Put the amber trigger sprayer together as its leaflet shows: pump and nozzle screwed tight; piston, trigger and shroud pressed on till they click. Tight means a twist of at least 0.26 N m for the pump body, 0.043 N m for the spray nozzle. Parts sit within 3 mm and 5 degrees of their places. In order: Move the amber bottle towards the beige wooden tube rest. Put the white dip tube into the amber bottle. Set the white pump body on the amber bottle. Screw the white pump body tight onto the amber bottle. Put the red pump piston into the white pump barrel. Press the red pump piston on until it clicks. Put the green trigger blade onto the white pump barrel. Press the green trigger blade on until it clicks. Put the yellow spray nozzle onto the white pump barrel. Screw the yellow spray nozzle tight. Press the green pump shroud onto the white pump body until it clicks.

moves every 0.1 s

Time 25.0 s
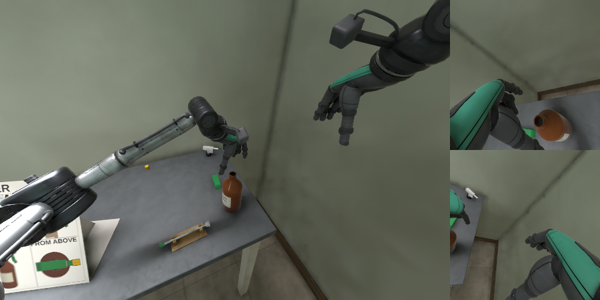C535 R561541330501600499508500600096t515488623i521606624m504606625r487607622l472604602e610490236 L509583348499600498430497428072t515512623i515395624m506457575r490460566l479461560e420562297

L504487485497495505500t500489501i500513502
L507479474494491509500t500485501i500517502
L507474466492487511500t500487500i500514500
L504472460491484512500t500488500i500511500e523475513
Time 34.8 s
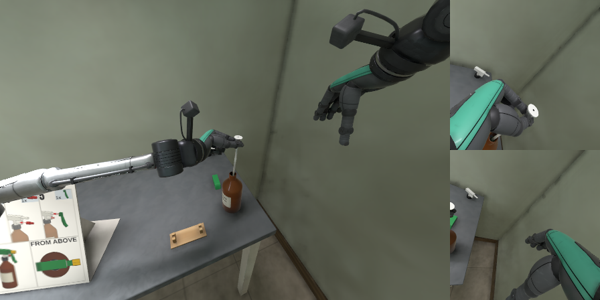C535 R561541330501600499508500600096t515488623i521606624m504606625r487607622l472604602e610490236 L511563347592533522527490404000t516461624i517450625m506455564r490458557l479459552e394551284

L498524499
L496537499t502492497
L495543499i501504499e499519492
L495542499e500520492
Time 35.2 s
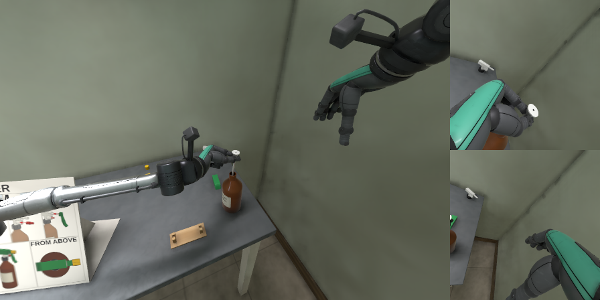C535 R561541330501600499508500600096t515488623i521606624m504606625r487607622l472604602e610490236 L509579347592533522527490404000t516461624i517449625m506455564r490458557l479459552e394557281

L497535499i501505498e501523491
L498526499e502520492
L498518499t501495499i500504499
L499509500t500499500i500501500
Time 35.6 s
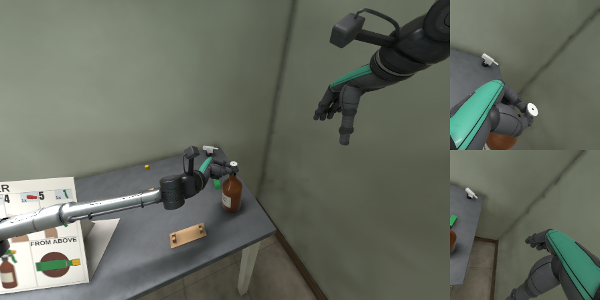C535 R561541330501600500508500600096t515488623i521606624m504606625r487607622l472604602e610490236 L509588346592533522527490404000t516460624i517448626m506455564r490458557l479459552e394564278

Lt500501500i500499500
L500500500t500501500
Lt501502500i500498500
Lt501501499i500496500
